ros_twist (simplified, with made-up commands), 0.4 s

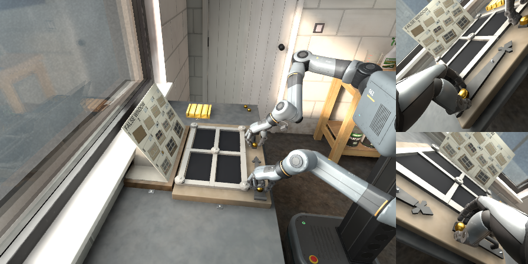R 551 -61 26, 1 -1 -100, 100 -7 1, 26, tips 17 26 123, 25 67 124, 6 69 125, -14 43 56. L 548 222 26, 1 0 -100, -96 29 -1, 27, tips 19 -25 124, 26 -69 125, 6 -67 124, -14 -43 56. Base. Camera 703 862 718, 12 -81 -57, -99 -13 -1

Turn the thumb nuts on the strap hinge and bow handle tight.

right_twist: {linear: {x: -0.002, y: 0.000, z: 0.001}, angular: {x: 0.02, y: -0.02, z: 1.25}}
right_gripper: {position: 0.028}
right_thumb: {thumb_x: 0.000, thumb_y: 0.000, thumb_z: 0.000}
right_index: {index_x: 0.000, index_y: 0.004, index_z: 0.000}
right_middle: {middle_x: 0.000, middle_y: 0.000, middle_z: 0.000}
right_ring: {ring_x: 0.000, ring_y: -0.003, ring_z: 0.019}
left_twist: {linear: {x: 0.001, y: 0.000, z: 0.001}, angular: {x: -0.02, y: -0.02, z: 1.35}}
left_gripper: {position: 0.029}
left_thumb: {thumb_x: -0.003, thumb_y: 0.000, thumb_z: 0.000}
left_index: {index_x: 0.000, index_y: 0.000, index_z: 0.000}
left_middle: {middle_x: 0.000, middle_y: -0.003, middle_z: 0.000}
left_ring: {ring_x: 0.000, ring_y: 0.001, ring_z: 0.012}
cmd_vel: {linear: {x: 0.000, y: 0.000}, angular: {z: 0.000}}
